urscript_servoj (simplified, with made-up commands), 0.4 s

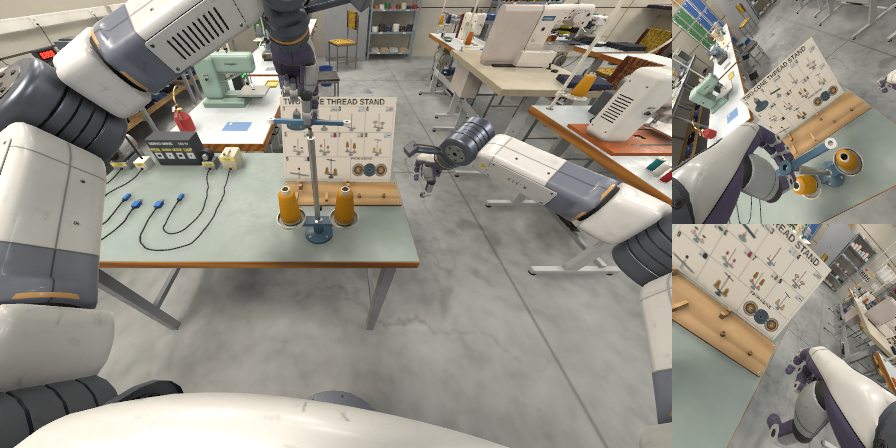R joints 83 36 -82 85 -121 66 -135, 681 -152 141, 0 0 -100, 99 15 0, 41, tips 15 8 117, 15 86 118, 6 44 74, -9 41 66, -22 39 59. L joints 107 32 -75 91 78 -103 64, 577 135 363, -14 -2 -99, -98 -16 15, 14, tips 14 -32 124, 24 -60 125, 6 -62 125, -10 -43 56, -22 -42 51. Torso joints 608. Camera 128 12 558, 66 10 -74, 15 -99 0
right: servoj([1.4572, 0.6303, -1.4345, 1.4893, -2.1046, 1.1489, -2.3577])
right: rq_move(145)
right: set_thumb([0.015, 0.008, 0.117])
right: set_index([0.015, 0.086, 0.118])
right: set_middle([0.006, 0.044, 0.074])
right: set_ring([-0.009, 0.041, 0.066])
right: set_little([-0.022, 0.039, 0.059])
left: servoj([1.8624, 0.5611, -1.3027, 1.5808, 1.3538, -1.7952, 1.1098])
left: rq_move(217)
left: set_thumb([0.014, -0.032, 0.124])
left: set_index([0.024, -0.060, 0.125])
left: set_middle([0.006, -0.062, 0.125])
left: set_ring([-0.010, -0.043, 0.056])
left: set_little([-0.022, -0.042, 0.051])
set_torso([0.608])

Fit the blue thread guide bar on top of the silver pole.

right: rq_move(144)
right: set_index([0.015, 0.085, 0.118])
right: set_middle([0.006, 0.044, 0.073])
right: set_little([-0.021, 0.039, 0.059])
left: servoj([1.8584, 0.5653, -1.3001, 1.5932, 1.3498, -1.7905, 1.1268])
left: rq_move(255)
left: set_thumb([0.015, -0.044, 0.121])
left: set_index([0.023, -0.054, 0.123])
left: set_middle([0.006, -0.056, 0.122])
left: set_little([-0.021, -0.041, 0.051])
